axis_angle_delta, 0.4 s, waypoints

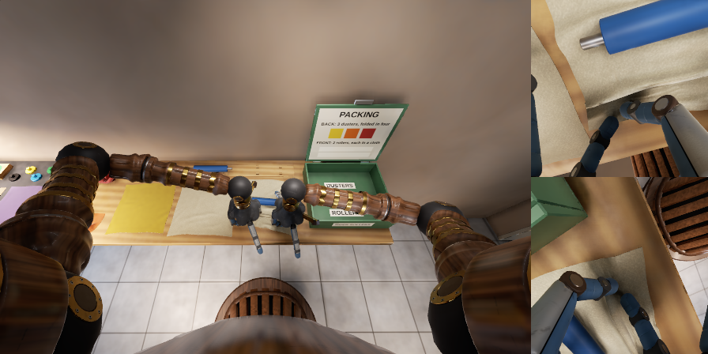R 437 -91 16, 0 0 -100, -25 97 0, 12, tips 0 -16 176, 144 0 159, 0 16 176, -145 0 158. L 447 82 16, 0 -1 -100, 42 -91 0, 10, tips 0 15 176, 144 0 160, 0 -15 176, -146 0 157. Base. Head 0 56. Camera 106 0 873, 56 0 -83, 0 -100 0

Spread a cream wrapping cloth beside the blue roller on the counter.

right position: 0.0 0.0 -0.2; rotation: 0.00 1.00 0.04 0.1; gripper: 1.6; thumb: 0.0 -0.3 0.2; index: 0.2 0.0 -0.2; middle: 0.0 0.3 0.2; ring: -0.1 0.0 -0.1
left position: 0.0 0.0 -0.3; rotation: 0.93 0.36 -0.09 0.1; gripper: 0.4; thumb: 0.0 -0.1 0.0; index: -0.7 0.0 0.6; middle: 0.0 0.5 -0.3; ring: 0.8 0.0 0.7
base: 0.0 0.0 0.0
